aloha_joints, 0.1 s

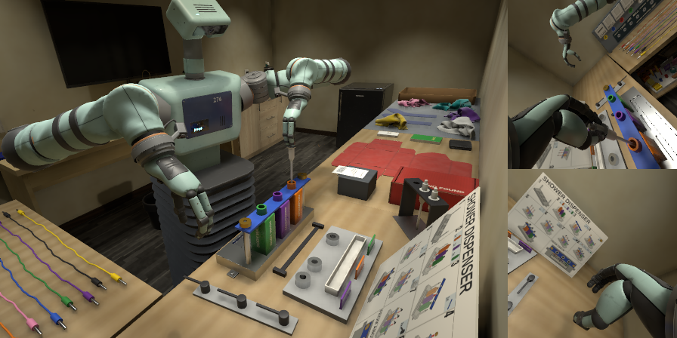R joints 62 76 -35 98 98 -88 57, 566 -332 282, 1 1 -100, 100 8 1, 42, tips 13 12 104, 20 67 105, 5 67 105. L joints 87 67 -60 128 105 -69 43, 405 70 284, 5 -1 -100, -49 87 -4, 6, tips 13 -30 104, 20 -49 105, 5 -48 106. Torso joints 254. Base. Camera 943 -502 544, -72 57 -40, 64 76 -6
[1.519, 1.178, -1.047, 2.241, 1.831, -1.209, 0.746, 0.07, 0.013, -0.030, 0.104, 0.020, -0.049, 0.105, 0.005, -0.048, 0.106, 1.088, 1.319, -0.618, 1.715, 1.707, -1.533, 0.990, 0.53, 0.013, 0.012, 0.104, 0.020, 0.067, 0.105, 0.005, 0.067, 0.105, 0.254, 0.000, 0.000, 0.000]

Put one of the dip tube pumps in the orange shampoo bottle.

[1.448, 1.162, -1.072, 2.264, 1.721, -1.174, 0.756, 0.00, 0.013, -0.041, 0.100, 0.019, -0.044, 0.103, 0.005, -0.042, 0.103, 1.089, 1.320, -0.618, 1.716, 1.707, -1.534, 0.991, 0.53, 0.013, 0.011, 0.104, 0.020, 0.067, 0.105, 0.005, 0.067, 0.105, 0.254, 0.000, 0.000, 0.000]
